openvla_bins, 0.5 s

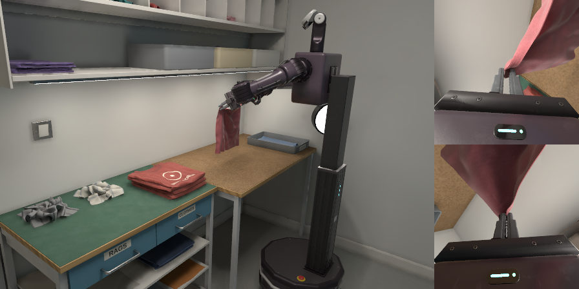R 172 -284 2194, -70 35 62, -70 -49 -51, 2. L 26 -232 2000, -71 36 61, 41 91 -6, 10. Base. Camera 1517, 3 -96 -28

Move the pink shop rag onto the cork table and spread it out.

128 128 128 128 128 128 3 128 128 128 128 128 128 16 128 128 128
